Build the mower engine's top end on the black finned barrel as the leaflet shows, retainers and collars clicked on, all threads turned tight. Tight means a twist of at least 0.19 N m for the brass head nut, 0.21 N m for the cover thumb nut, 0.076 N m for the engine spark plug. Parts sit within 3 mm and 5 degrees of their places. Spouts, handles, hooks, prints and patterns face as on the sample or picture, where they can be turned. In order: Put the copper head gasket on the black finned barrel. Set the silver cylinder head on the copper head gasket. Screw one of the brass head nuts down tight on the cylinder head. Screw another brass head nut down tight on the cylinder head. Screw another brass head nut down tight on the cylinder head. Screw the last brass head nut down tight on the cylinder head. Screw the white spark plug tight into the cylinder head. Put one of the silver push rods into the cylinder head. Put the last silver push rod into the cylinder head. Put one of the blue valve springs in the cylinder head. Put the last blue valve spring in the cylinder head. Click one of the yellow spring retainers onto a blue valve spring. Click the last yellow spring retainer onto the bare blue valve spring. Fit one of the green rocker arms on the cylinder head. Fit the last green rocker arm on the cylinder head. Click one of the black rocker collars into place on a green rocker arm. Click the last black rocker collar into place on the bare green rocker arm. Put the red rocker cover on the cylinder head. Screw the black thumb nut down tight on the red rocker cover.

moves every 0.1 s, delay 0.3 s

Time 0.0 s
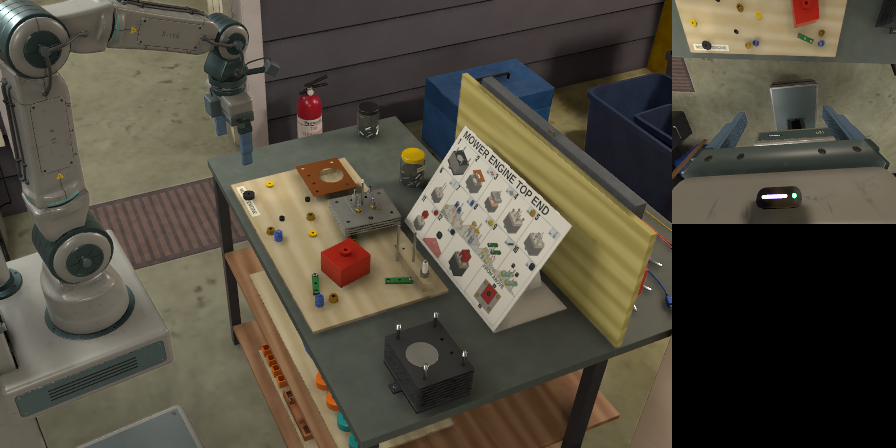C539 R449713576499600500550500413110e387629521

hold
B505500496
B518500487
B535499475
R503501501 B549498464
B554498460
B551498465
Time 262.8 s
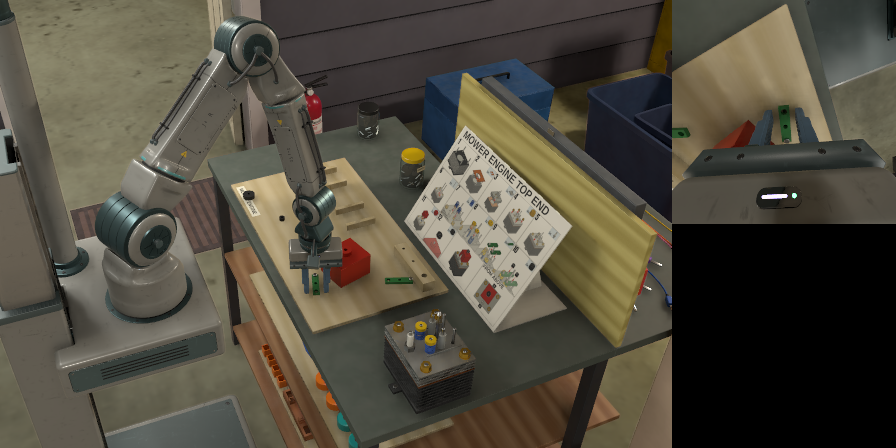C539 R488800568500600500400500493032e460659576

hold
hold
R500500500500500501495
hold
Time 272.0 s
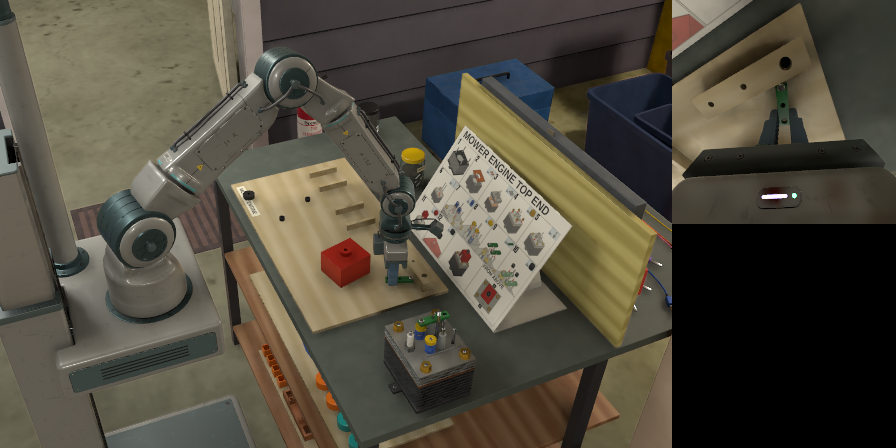C539 R530799576499600501502501400014e477671570

R509459473500540500500
R510462471500542500500
R510465470499543500500
R510467470500544500500
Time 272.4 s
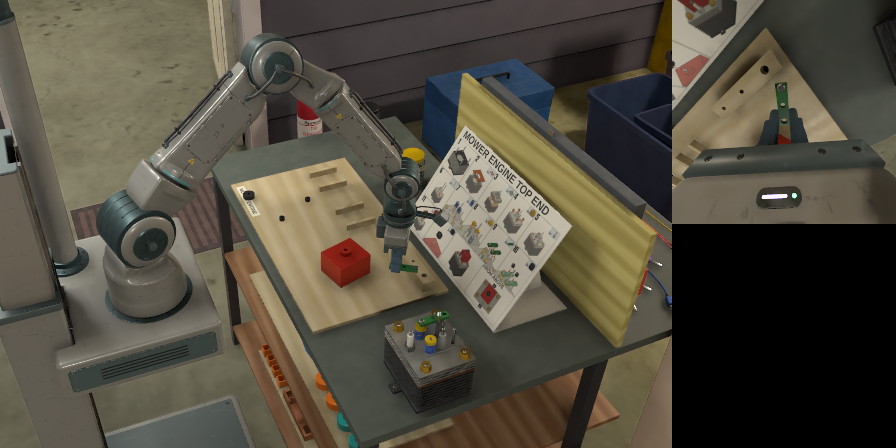C539 R532784570499600501474501404014e471663569

R510470469500544501500
R511472468500544501500
R511474467500544500500
R511475466500544500500
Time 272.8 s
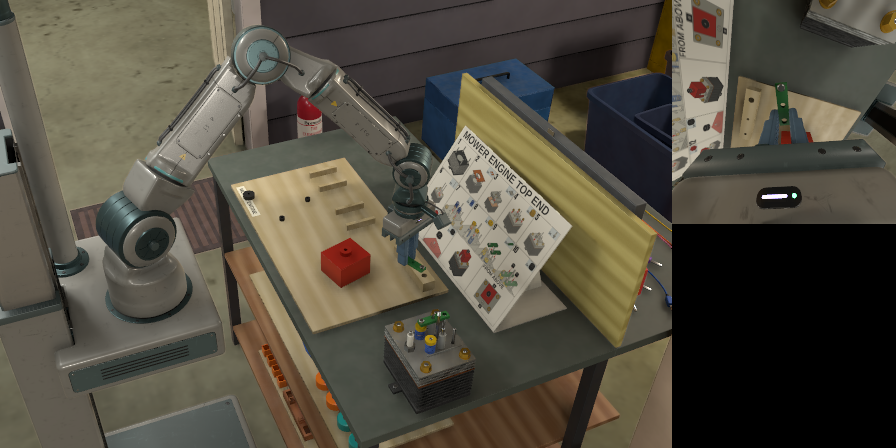C539 R536769558500600501424500435014e467658567

R511476465500544500500
R512478464500544500500
R513481462499544500500
R513483460499544500500e516512496
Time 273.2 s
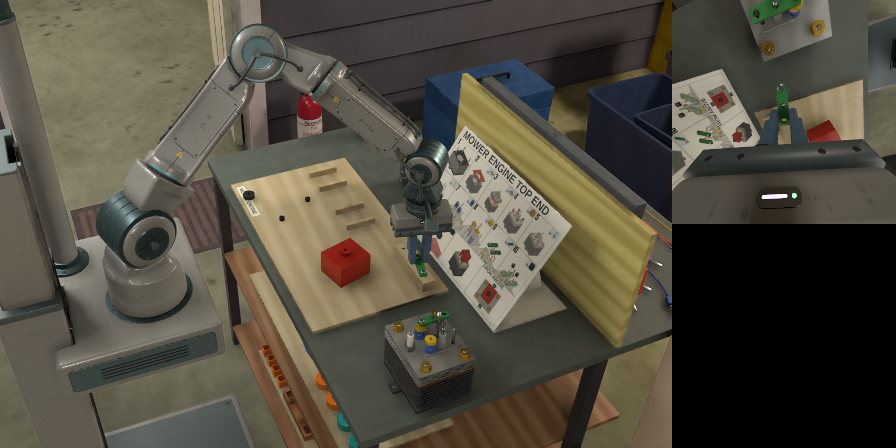C539 R541758545499600502400500491014e467657566

R514487457500543500500e519515493
R515492455500542500500
R515505454500540500500
R514519458500536500500
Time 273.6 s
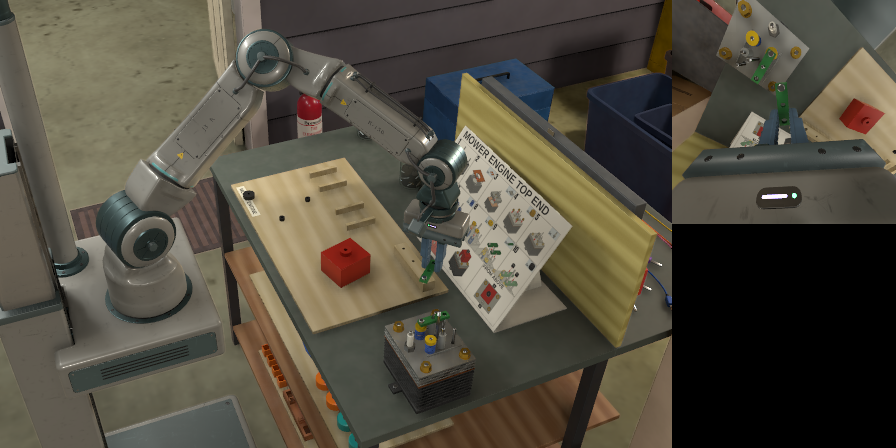C539 R546750528499600501418499557014e474662563

R510531470500523500500
R506534482500510500500
R502526493
R500515498
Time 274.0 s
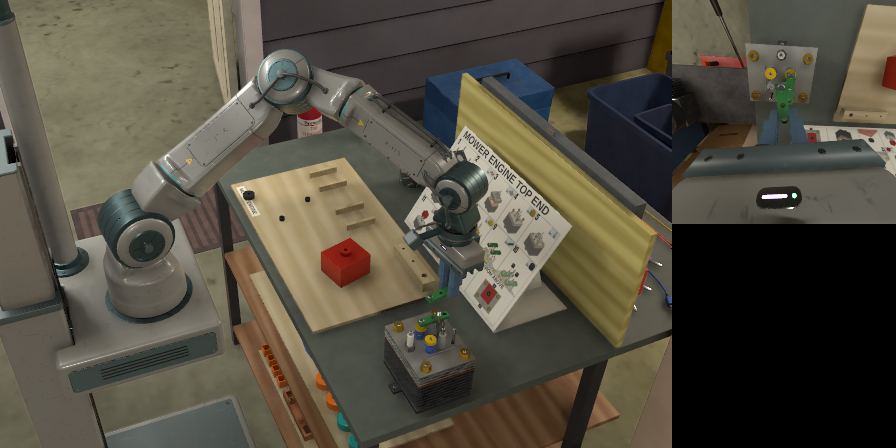C539 R552752513499600502453498588014e482669558

R500506500
hold
hold
hold
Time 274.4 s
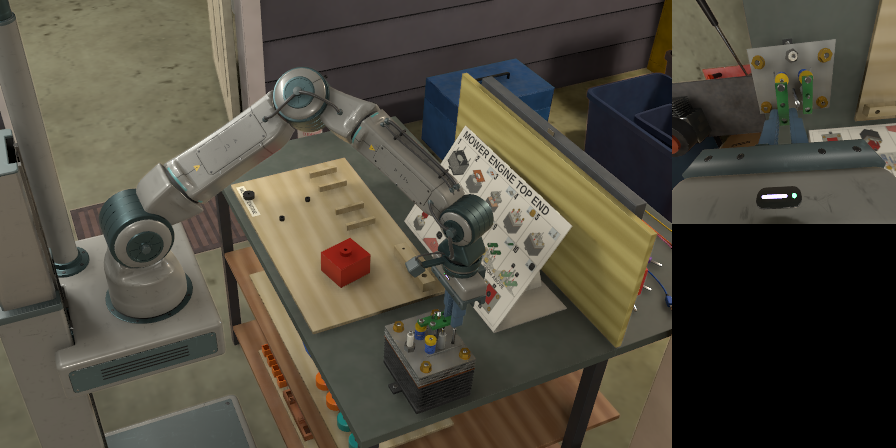C539 R553763508500600502461498592014e487675556

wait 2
R499502501
R499505501
R499508501
R500509500
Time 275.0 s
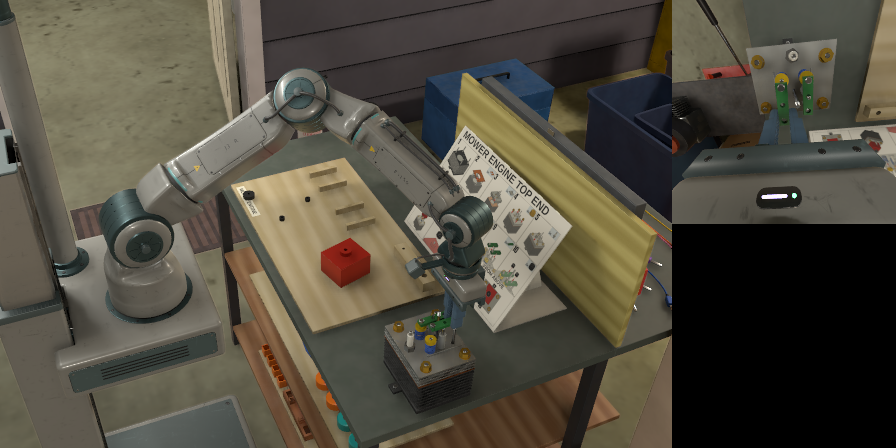C539 R553763508500600502461498592014e487675556

R500511500
R500512500
R500509500
hold
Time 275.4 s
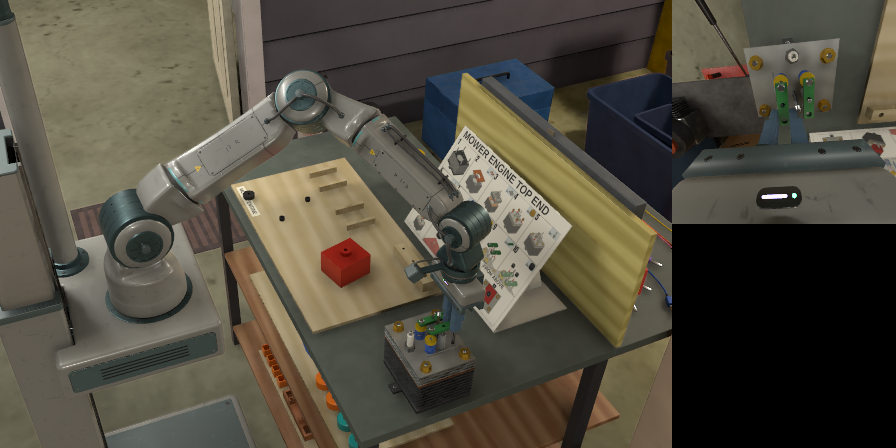C539 R553766508500600502461498592014e488676556

hold
hold
R500500500500500500510
R500500500500500500508
hold
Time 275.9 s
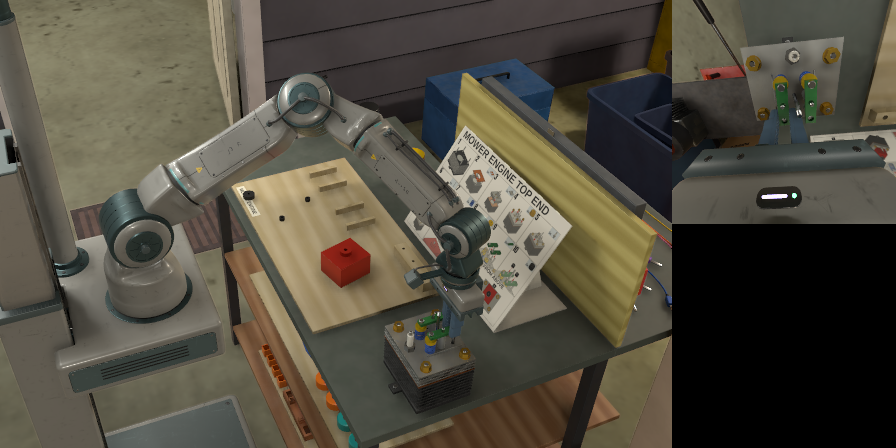C539 R553769508500600502461498592014e488677556

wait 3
R499496500
R500491502
R502487513e494496510
R504487529500499500500e491496518
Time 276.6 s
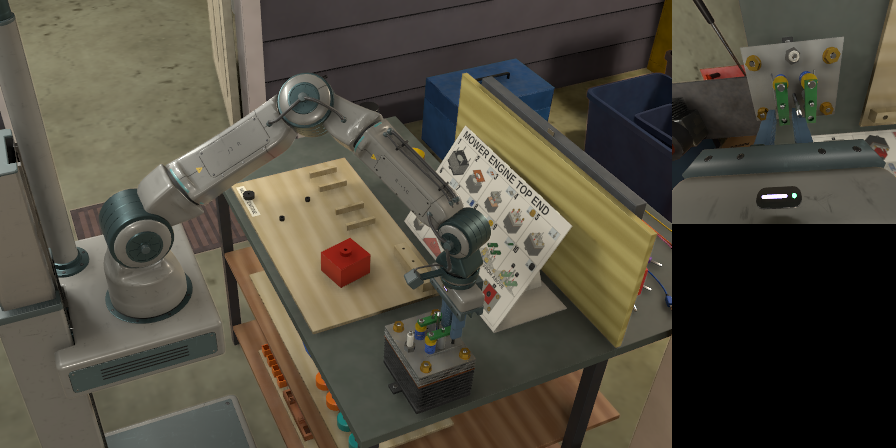C539 R553769508500600502461498592022e489677556

R504491548500496500500e487496526
R502495559500492500508e483496530
R499500564500482500500
R497502563500472500500
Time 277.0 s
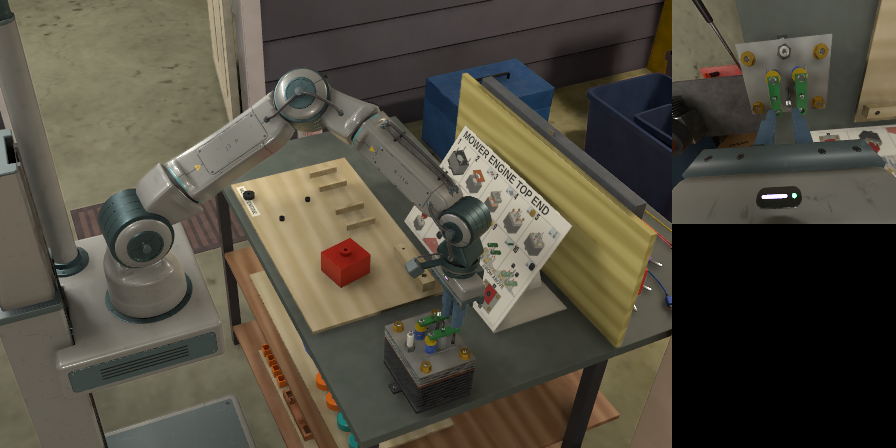C539 R554765513500600502461498592022e486676559

R494503561500465500500
R492503559500462500500
R489504558500460500500
R488504556500459500500
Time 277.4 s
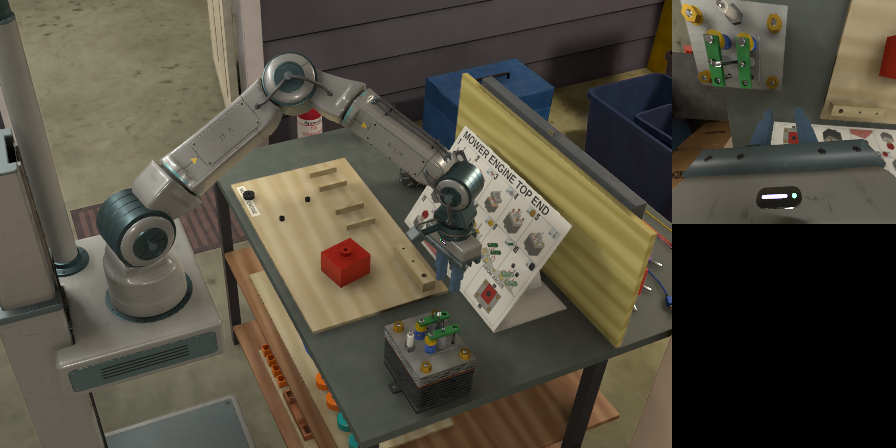C539 R554764537499600501441499581030e479674570

R485505554500459500500
R484505553500459500500e482494514
R482505551500458500500e483495513
R480506550500458500500e484495511
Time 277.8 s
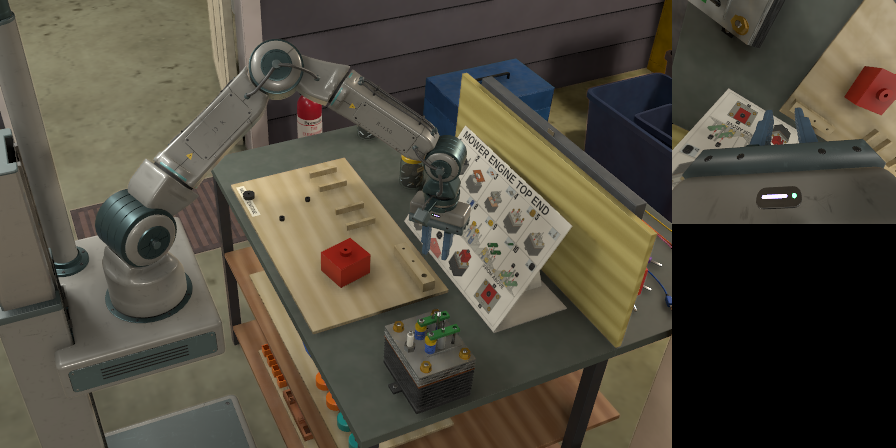C539 R550765561499600501407499538030e472670577

R478506549501458500500e484494509
R476506549501458500500
R475507549500458500500
R473507548500458500500
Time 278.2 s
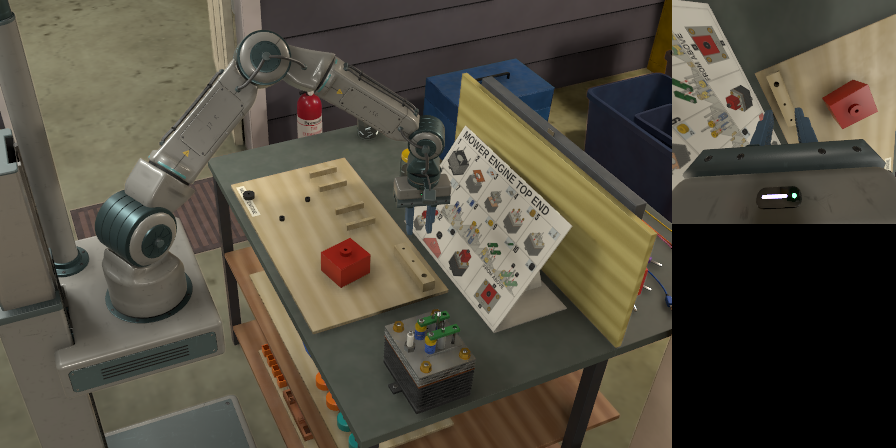C539 R542768581499600500402499480030e465668582

R471508547500459500500
R469509546500460500500
R467510546500460500500
R464510545500461500500
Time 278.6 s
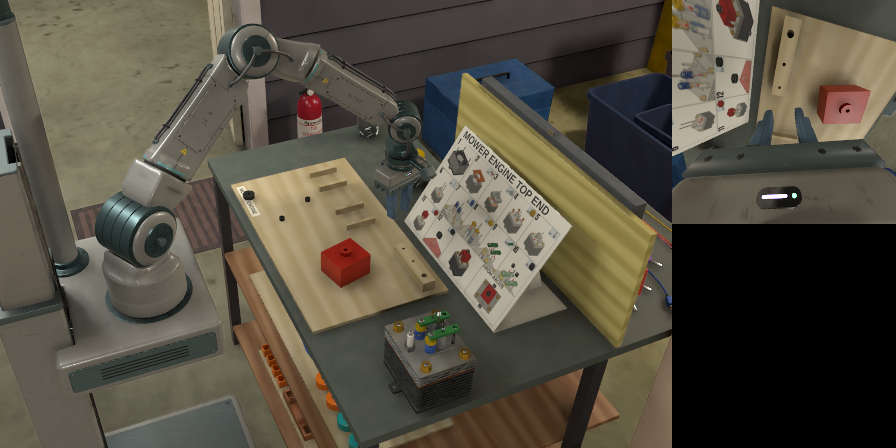C539 R532770601499600500429500429030e459666586

R461510544500463500500
R458511544500466500500
R455514544500476500500
R453516543500487501500e476508521
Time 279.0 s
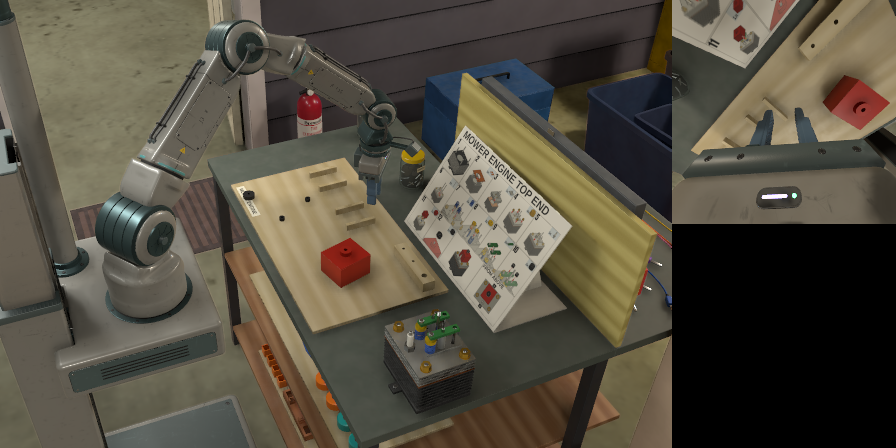C539 R519774619499600500478500402030e454665589

R450518541500495501500e473510522
R450519537
R455521530
R465521522
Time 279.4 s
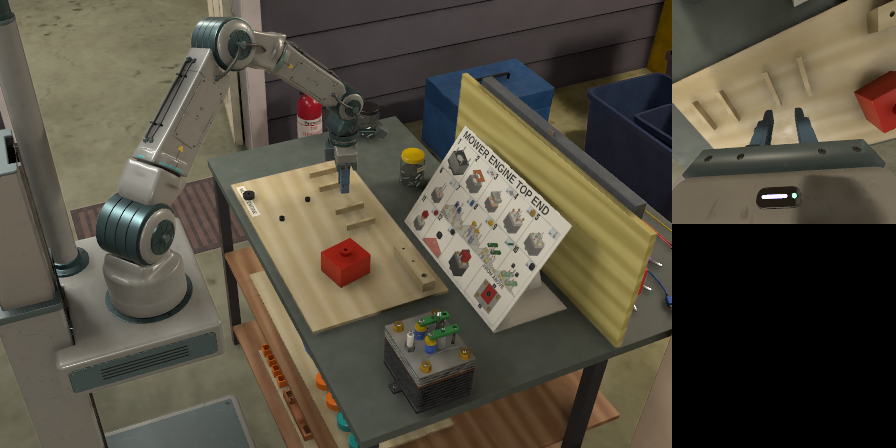C539 R501779637499600500513500401030e446667595

R479518512
R490512506
R497506501
hold
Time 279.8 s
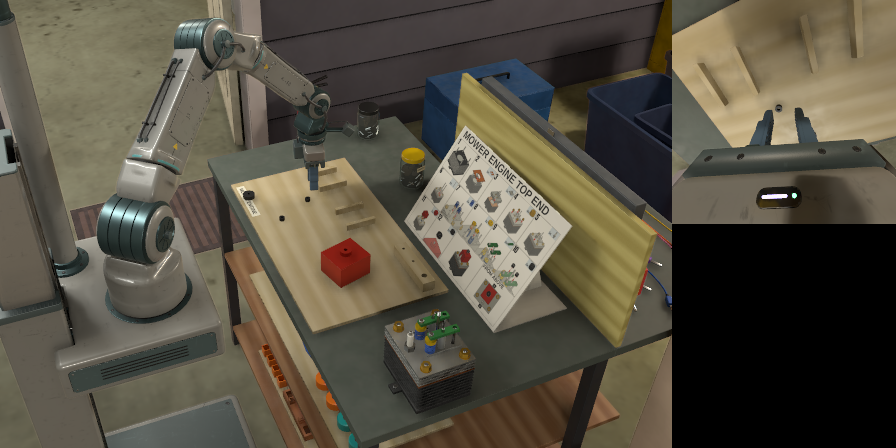C539 R483788649499600500514500401030e437671603

hold
hold
hold
R501507500
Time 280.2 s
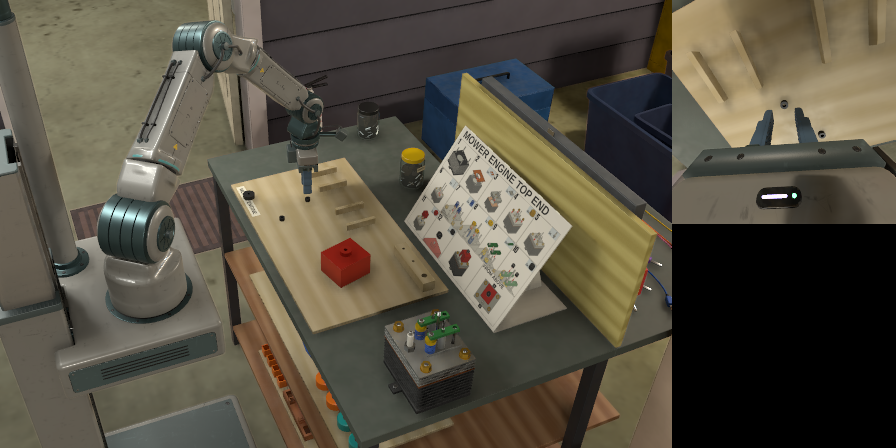C539 R481791651499600500514500401030e436673604

R501515500
R501520500
R500518499
R500513499
R500509500
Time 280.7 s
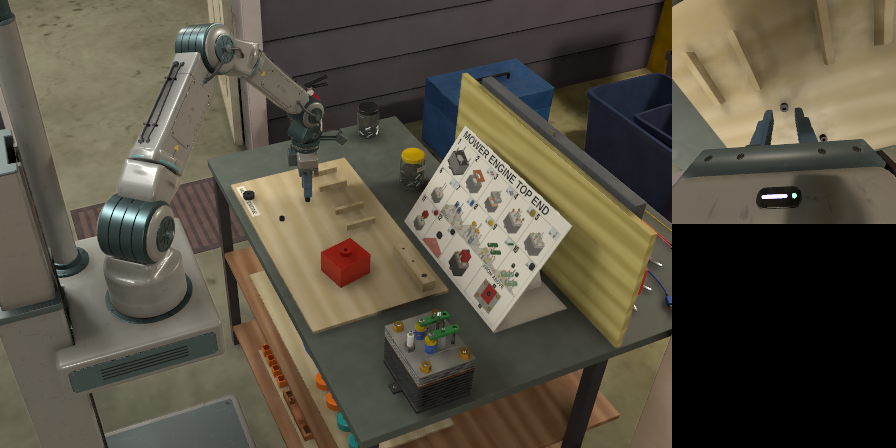C539 R481795651499600500514500401030e437675605

hold
R500501500
hold
hold
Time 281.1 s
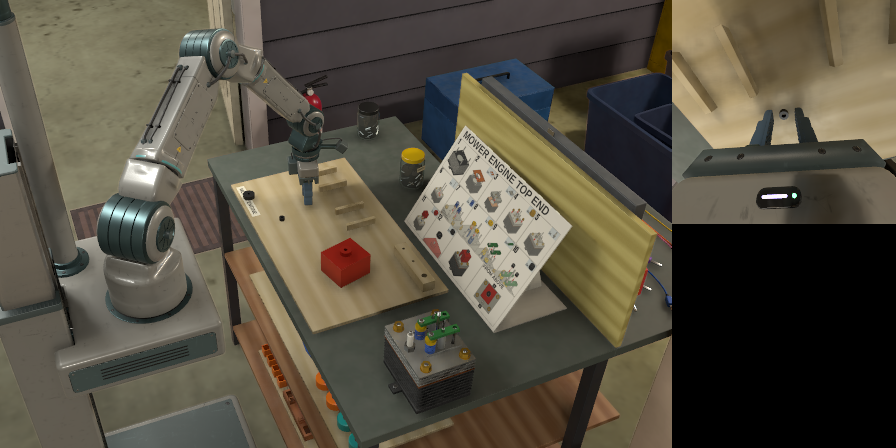C539 R481800651499600500514500401030e438678607

hold
R500500500500500500470
hold
hold
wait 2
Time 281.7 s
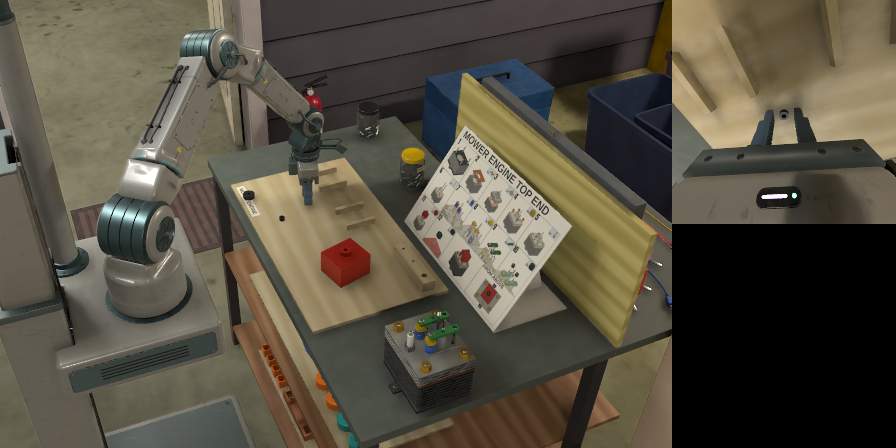C539 R481800650499600500514500401014e438678607

hold
R500496500
R501491498
R504480492
R508471483500501500500
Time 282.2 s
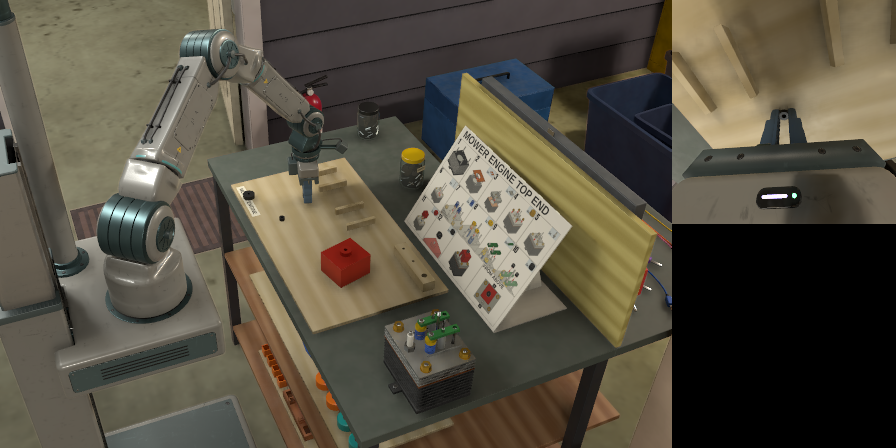C539 R481800650499600500514500401012e438678607

R515466469500505500500
R520467456500509500500
R524472448500512500500
R525476446500513500500
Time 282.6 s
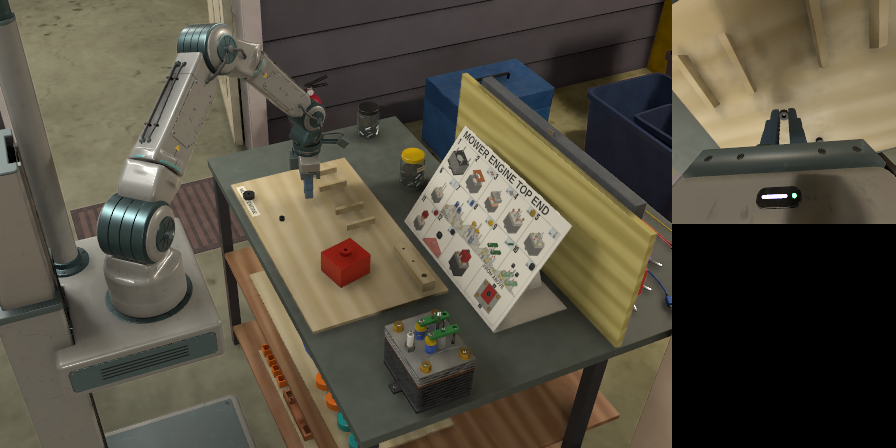C539 R482793648499600500514500401012e438673603

R526479446499514500500
R525481445499514500500e507481477
R525483444499514500500e508484478
R525485444500515500500e510486478
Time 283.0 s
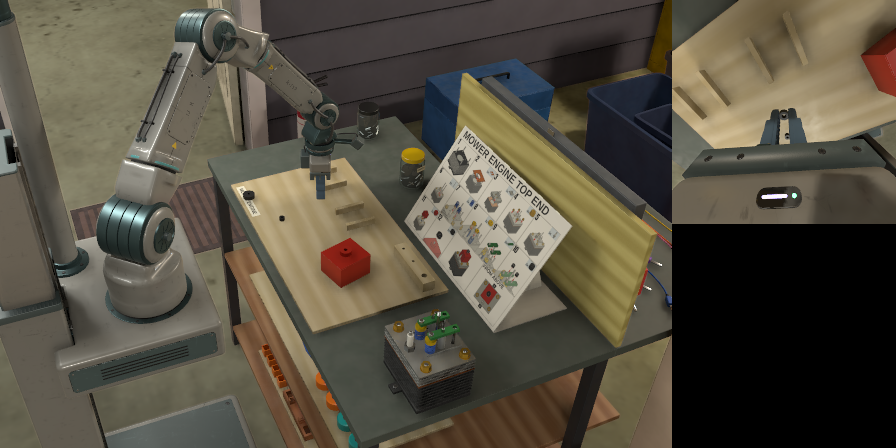C539 R491781629499600501499501400012e441661592

R527486444500516500500
R527486444500516500500
R526487444499516500500
R526488444500516500500
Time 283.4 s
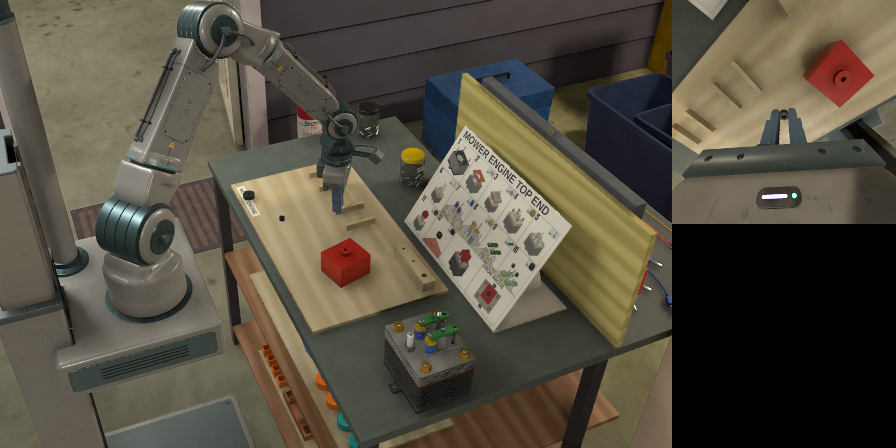C539 R501774607499600500479500402012e444654583

R526489443500516500500
R527490443500516500500
R527490443500515500500
R527491443499515500500e518503485
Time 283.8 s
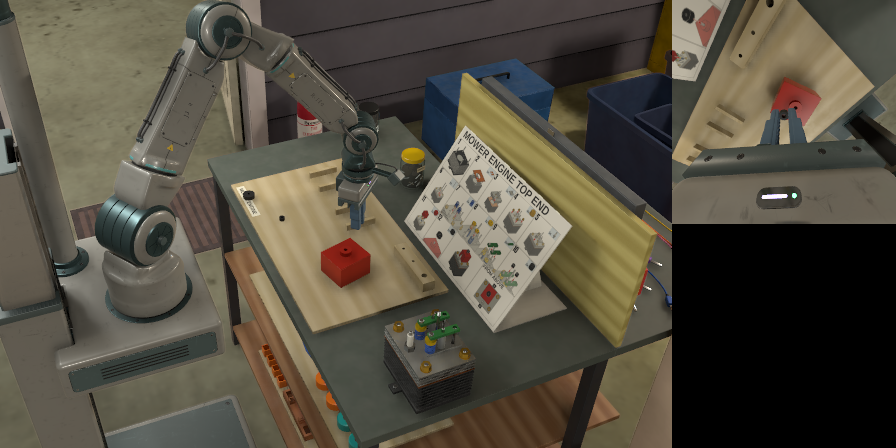C539 R512769585499600501458500409012e450650574

R527492443499514500500e519505486
R527492444500514500500e521507485
R527493443500513500500
R526494442500512500500
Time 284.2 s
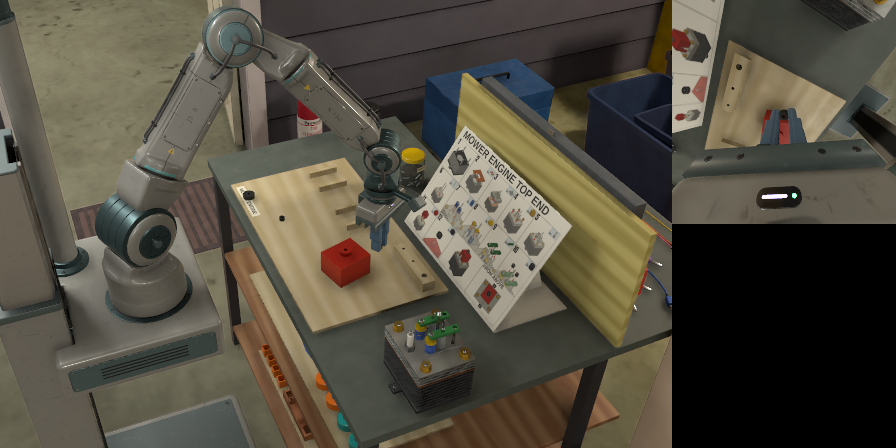C539 R524765559499600501437500422012e459650564

R527495443500510500500
R526496444500507500500
R524497450
R519499459499501499500
